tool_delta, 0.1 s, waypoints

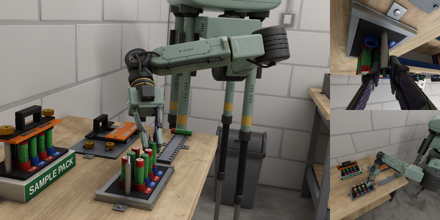R -15 284 787, 19 62 -76, 97 -2 24, 17. Base. Camera 1165, 1 25 97, 100 -6 0

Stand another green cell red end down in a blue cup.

R507500504500500500493 B500499500
